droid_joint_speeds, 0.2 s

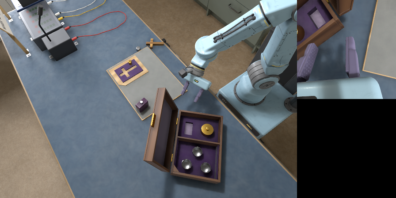R joints 30 -1 -2 133 -96 -45 -97, 448 -107 107, 70 26 -67, 34 -94 -2, 51. Torso joints 348. Camera 760 185 890, -20 -41 -89, -83 56 -7

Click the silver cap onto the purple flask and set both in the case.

[0.24, 0.16, -0.28, -0.20, -0.11, -0.07, 0.11, 0.29, 0.000]
